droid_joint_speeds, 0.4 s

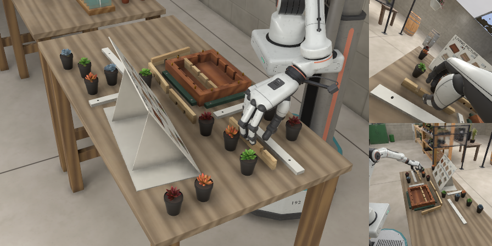R joints -77 40 78 -74 55 78, 375 710 63, 21 8 -97, 91 34 22, 36, tips 21 38 177, 33 95 178, 9 95 178, -14 57 94, -30 56 85. Torso joints 457. Base. Camera 750 1745 914, -11 -79 -60, -99 13 1

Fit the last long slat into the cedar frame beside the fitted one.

[-0.01, 0.09, 0.02, -0.10, -0.02, 0.16, 0.83, 0.000, 0.020, 0.000, 0.000, -0.016, 0.000, 0.000, -0.023, 0.000, 0.000, 0.000, 0.000, 0.000, 0.000, 0.000, 0.000, 0.000, 0.000, 0.000]
